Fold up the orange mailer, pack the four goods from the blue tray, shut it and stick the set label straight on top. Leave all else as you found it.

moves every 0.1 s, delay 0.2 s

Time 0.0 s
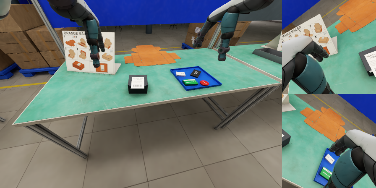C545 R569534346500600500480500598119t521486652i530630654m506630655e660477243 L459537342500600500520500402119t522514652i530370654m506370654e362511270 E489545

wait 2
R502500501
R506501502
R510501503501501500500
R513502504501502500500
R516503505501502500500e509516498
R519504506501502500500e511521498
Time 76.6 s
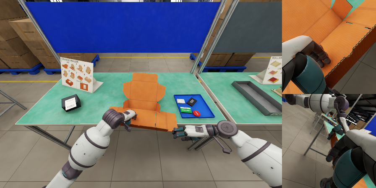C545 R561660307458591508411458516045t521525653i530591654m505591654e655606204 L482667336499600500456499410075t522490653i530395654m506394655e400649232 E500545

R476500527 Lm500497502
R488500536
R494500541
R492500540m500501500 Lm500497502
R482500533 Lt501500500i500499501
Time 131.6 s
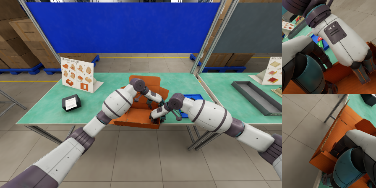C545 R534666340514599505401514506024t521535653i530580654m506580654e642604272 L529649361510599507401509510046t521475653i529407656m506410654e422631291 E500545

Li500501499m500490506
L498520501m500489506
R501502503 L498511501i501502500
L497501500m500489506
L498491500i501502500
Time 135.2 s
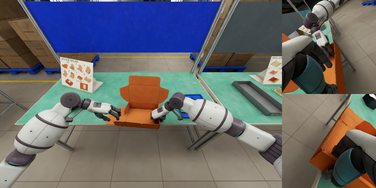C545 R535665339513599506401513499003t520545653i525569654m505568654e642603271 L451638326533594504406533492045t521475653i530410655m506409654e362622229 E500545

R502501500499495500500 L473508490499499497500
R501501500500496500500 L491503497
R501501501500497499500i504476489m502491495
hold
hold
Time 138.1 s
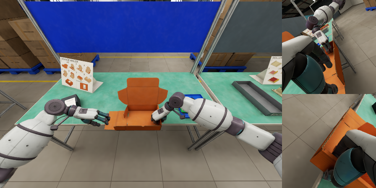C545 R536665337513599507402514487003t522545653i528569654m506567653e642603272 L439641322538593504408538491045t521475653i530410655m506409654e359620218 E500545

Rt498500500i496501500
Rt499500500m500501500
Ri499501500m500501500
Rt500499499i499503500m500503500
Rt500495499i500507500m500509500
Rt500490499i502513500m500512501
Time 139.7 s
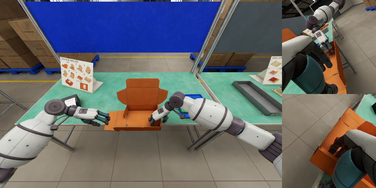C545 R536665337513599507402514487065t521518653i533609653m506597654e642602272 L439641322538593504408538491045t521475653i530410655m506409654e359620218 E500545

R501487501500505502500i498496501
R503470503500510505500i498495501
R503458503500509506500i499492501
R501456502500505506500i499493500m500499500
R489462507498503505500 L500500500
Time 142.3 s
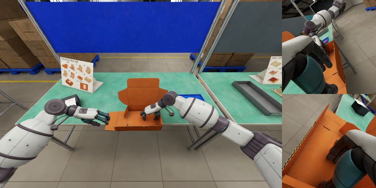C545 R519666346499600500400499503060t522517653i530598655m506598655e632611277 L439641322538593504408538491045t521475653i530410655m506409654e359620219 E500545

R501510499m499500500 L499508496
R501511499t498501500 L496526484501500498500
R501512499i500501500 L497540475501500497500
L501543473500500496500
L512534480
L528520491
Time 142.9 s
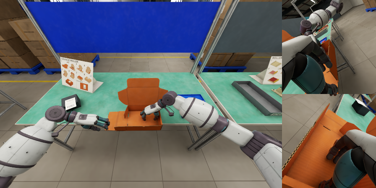C545 R519666346500600500400500503060t522517653i530598654m505598654e632611278 L438653315541591505409541491045t521475653i530410655m506409654e363623207 E500545

Rm501500500 L536507506500501500500
L534501522
L525500534
L515500541
L514500541
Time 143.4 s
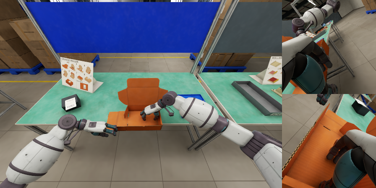C545 R519666346500600500400500503060t521518653i530598654m506598654e632611278 L453660316542590504410543492045t521475653i530410655m506409654e370631214 E500545

L523500535
L533500524500499500500
Ri500502501 L540500512
L543500502m499499501e522514509
Rm500501500 L543500493
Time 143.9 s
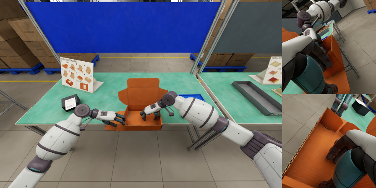C545 R519666346500600500400500503060t522517653i530598654m506598654e632611278 L465660332543590504410543492045t521475653i530410655m506410654e379637231 E500545

Rt498502500 L535500491i500498500
L518500495m500501500
L497500502i500498500
Ri500502500m500499500 L476501507
L463502509
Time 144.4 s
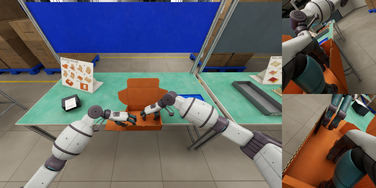C545 R519666346499600500400499503060t521518653i530598655m506599654e631611278 L481660330542591504410542492045t521475653i530409655m505409655e385641232 E500545

L458501507
L456501502
L454501497i500501500
L454501490501499498500
L457501480503497494500
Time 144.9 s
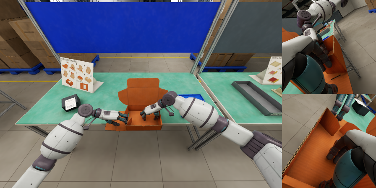C545 R519666346500600500400500503060t521518653i530598655m506598654e632611278 L461660332543590504410543492045t521475653i530408655m505409655e375634227 E500545

Rt498501499 L463501471504495490500
R501512499 L471500466506493487500e507503436
L479501467506493487500
Rt498502500m500501500 L489501479503495492500
hold
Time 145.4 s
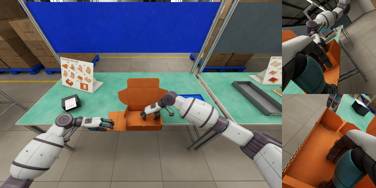C545 R519666346499600500400499503060t521517653i530598655m506598654e632611277 L442659318556581516419558488045t521475653i530409655m505409655e375633199 E500545

L501501502
hold
hold
hold
Rt498503500 L500502501
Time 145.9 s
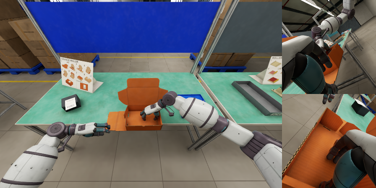C545 R519666346499600500400499503061t521517653i530598655m506598654e632611277 L440659315559578519422562487045t521475653i530409655m505409655e375633196 E500545

Rt498503501i500503500 L501502501
L501502501
hold
hold
L500504502501500498500
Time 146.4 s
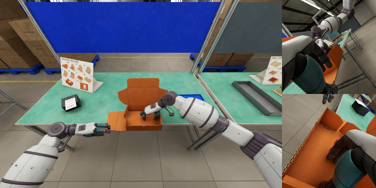C545 R519666346500600500400500503060t521518653i530599654m506599654e632611278 L440660315559578519422562487045t521475653i530409655m505409655e376633196 E500545

Rm499499500 L498518503502500489500
L497531507503500481500
Ri500501501 L500526521502500484500
Rt499501500 L504509534
Ri501501501 L505486530
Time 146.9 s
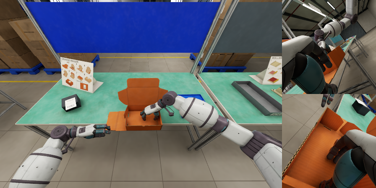C545 R519666346500600500400500503060t521518654i529599654m505598654e632611278 L440667317572566521435575489045t521475653i530409655m505410655e386642200 E500545

Rm501500500 L505469517e491495512
L508460506e487492503
L512459502500500502500
Rt498501499 L518460501500500503500
Ri500502500 L522461503499500504500
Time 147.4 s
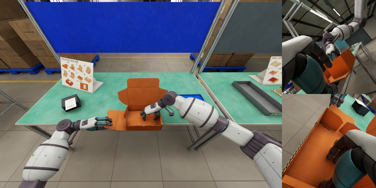C545 R519666346500600500400500503060t522518654i530598655m506598654e632611278 L443655327574564521436576490046t521476653i530409655m505410655e383640207 E500545

L527465504499500504500
L530468505499500504500t501496500
L534473506500500504500
L538478508500500504500t501495500
L541483509499500504500t501496499
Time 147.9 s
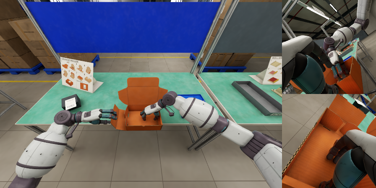C545 R519666346499600500400499503060t521517653i530598655m506598654e632611277 L457636328568571520430570488047t521477654i530409655m505410655e378637214 E500545

L542487510499500504500t500498500
L542494510499500503500t500501500
Rt499503501 L542501509500499503500
L541510508500499503500
Ri500503500 L537519508500500502500
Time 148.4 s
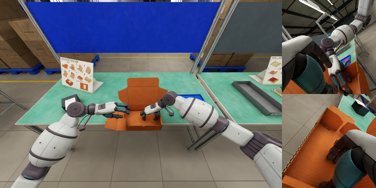C545 R519666346499600500400499503060t521517653i530598655m506598654e632611277 L478629332562577519424564488044t522474653i530409655m505410655e381639228 E500545

L531529508
L524533506
L513523503
L502507502
Ri500501500 L486488503500501500500
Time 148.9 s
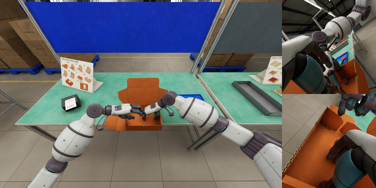C545 R519666346500600500400500503060t521518653i530599654m506598654e632610278 L495641335560578519423562488044t522474653i530409655m505410655e391644231 E500545

Rt498501500i500501501 L473474505500503500500
Rm499501501 L465469506500505500500
L463472505499505500500
Rt499501500i500501500 L459479504499503499500
L455488503500501497500
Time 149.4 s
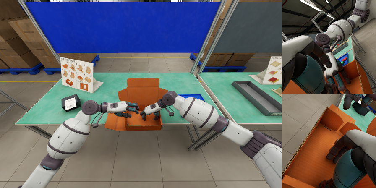C545 R519666346500600500400500503060t521518653i530598655m506598655e632611278 L484631336561578516422562492044t522474653i530409655m505410655e382638235 E500545

Rm500500499 L453495501500501496500
L452499501500501496500
Rt499501500 L452501501500500496500
L452502501500500496500
Rm500500501 L451503501500500496500
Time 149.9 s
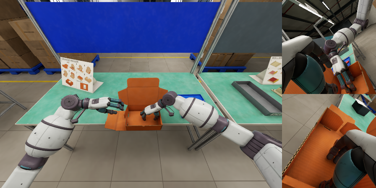C545 R519666346500600500400500503060t521518653i530598654m505598654e632611278 L460625336566574515426567494044t522474653i530409655m505410655e374633228 E500545

L454502501500500497500
L472502501499500498500
hold
L500502502
hold
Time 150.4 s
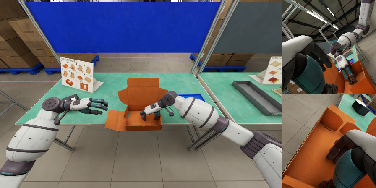C545 R519666346500600500400500503060t521517653i530598654m505598654e632611278 L439625336570570516430572493044t522474653i530409655m505410655e371632223 E500545

hold
Ri501501501m501500500
L500502502
Rm501501500
hold
Ri500501500m499500500 L500501502
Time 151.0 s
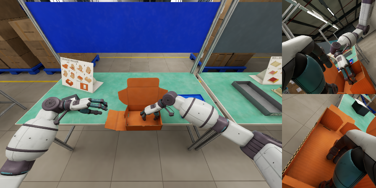C545 R519666346499600500400499503060t522518653i530598655m506598654e632611277 L439625336570570516430571493044t522474653i530409655m505410655e371631223 E500545

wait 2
L507517486500499499500
L513533471500497498500
L516541463500496497500
Rt498501500 L514539465501496497500e519511452
Ri500501500m501500500 L507544472500497497500e518508460
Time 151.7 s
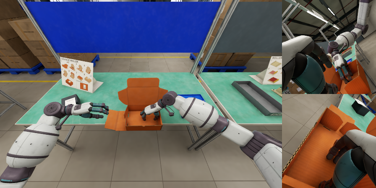C545 R519666346499600500400499503060t522518653i530598655m505598654e632611277 L443634328571569518432572491044t522474653i530409655m505410655e376636209 E500545

L498548481500498497500
L490548496500500497500
L486542510500500498500
Rm499500500 L492523526500500499500
L503501534
